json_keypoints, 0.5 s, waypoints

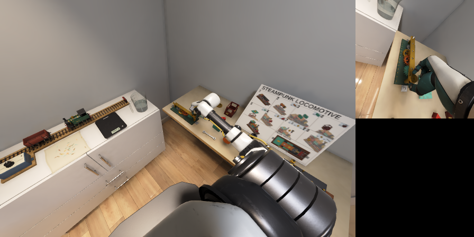R 465 -472 71, 0 0 -100, 98 -18 0, 17, tips 13 25 124, 17 68 125, 7 45 69, -10 42 62, -22 41 56. Base. Head -34 48. Camera 57 -50 677, 55 -38 -75, -57 -82 0
{"arm": {"points": [464.5, -472.2, 191.0, 446.5, -469.0, 70.9, 482.5, -475.5, 71.0], "thumb": [13.2, 24.9, 124.2], "index": [17.4, 68.2, 125.3], "middle": [6.7, 44.6, 69.4], "ring": [-9.5, 41.6, 62.0], "little": [-21.8, 40.8, 56.1]}, "base": [0.0, 0.0, 0.000], "head": [-0.601, 0.837]}

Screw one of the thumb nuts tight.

{"arm": {"points": [464.3, -472.4, 191.1, 455.0, -470.7, 71.1, 474.6, -474.5, 71.2], "thumb": [6.7, 42.6, 123.3], "index": [25.3, 50.3, 122.9], "middle": [6.7, 44.6, 68.6], "ring": [-9.5, 41.6, 62.2], "little": [-21.5, 40.8, 55.6]}, "base": [0.2, -0.2, 0.000], "head": [-0.593, 0.836]}
